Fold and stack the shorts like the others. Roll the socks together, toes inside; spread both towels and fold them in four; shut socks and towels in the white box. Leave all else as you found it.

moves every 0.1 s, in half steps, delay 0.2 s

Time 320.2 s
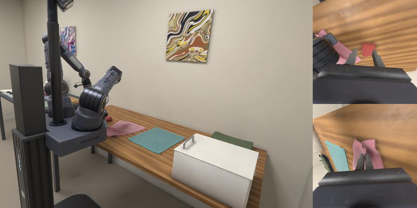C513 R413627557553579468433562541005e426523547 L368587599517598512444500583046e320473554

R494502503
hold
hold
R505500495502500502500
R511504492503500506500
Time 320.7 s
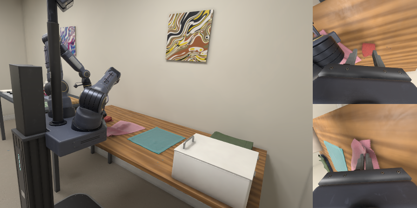C513 R411628558553579468433561541005e425524548 L368587599517598512444500583046e320473554

R517506490505500507500
R518508487505500509500e537492493
R520506487506500511500
R522506487506500511500
R522506487508500511500
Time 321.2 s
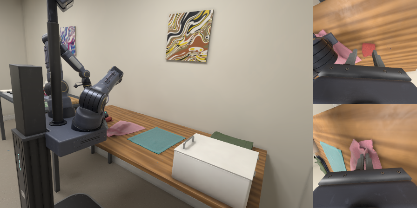C513 R415630556547584471429555543005e432522546 L368587599517598512444500583046e320473553

R524506485508500511500
R524506485508502513500
R524506487508502511500
R522504487508500511500
R520504487505500509500
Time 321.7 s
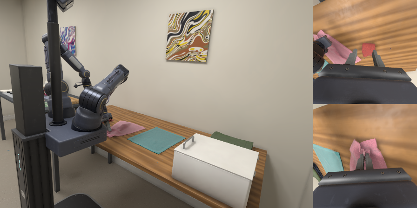C513 R421631553538590477424545547005e442518543 L368587599517598512444500583046e320473553

R516504488505500509500
R513502490503500508500
R509500493503500504500
hold
hold
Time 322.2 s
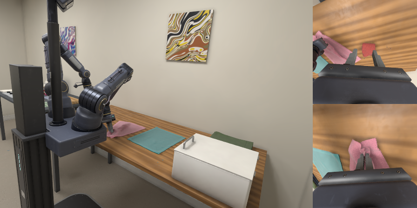C513 R425632551532593480421537548005e448516539 L368587599517598512444500583046e320473553

hold
R500500498500500500510
R500500498500500500506
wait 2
R502498498500500500506
hold
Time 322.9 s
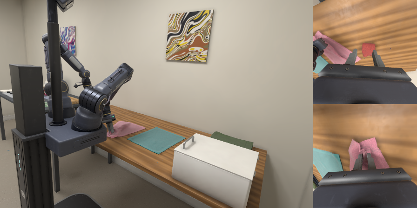C513 R425632551532593480421538548015e448516539 L368587599517598512444500583046e320473553

hold
hold
hold
hold
R500498498500500500510
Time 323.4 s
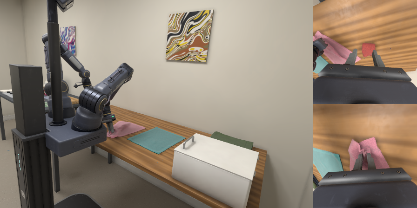C513 R425632551532593480421538548021e448515539 L368587599517598512444500583046e320473553

hold
hold
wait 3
R500490498502500502500
R500476498505500505500
R502464498507500509500 L505502491
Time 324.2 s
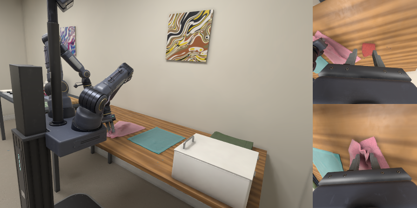C513 R425632551532593480421538548031e448515539 L368587599517598512444500583046e320473553

R502456498510500511500e535464463 L514508484498496500500
R506452499512500512503 L525512474494494501500
R512452498512500514500 L530516470494492501500
R523448495512500514500 L534520465492490501497
R535448487512500516500 L537522463492488501500
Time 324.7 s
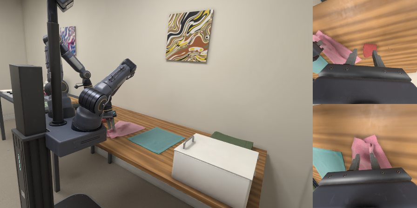C513 R426622551524596488418527551031e456505529 L372589596517598509442502582046e323474556

R546452481514500516504 L541524460492488503500
R556458478514500516500 L543524458492488503500
R555466476512500516500 L543524458492488501500
R553474474512498516500 L544526455490488501500
R551480473514500516500 L544528455490488501497
